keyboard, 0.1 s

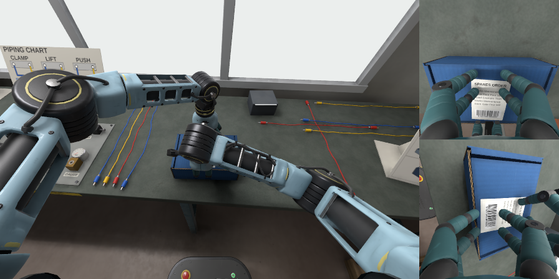R -19 474 300, 2 92 40, 4 -40 92, 32, tips 19 -24 131, 19 24 131, -19 24 131, -19 -24 131. L -14 486 406, 0 100 2, 100 0 -2, 37, tips 19 26 131, 19 -27 131, -19 -26 131, -19 26 131. Base. Head 0 51. Camera 578, 0 77 64, 100 0 0

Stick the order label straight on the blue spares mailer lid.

R> d10 r7 s5 i1 L> r4
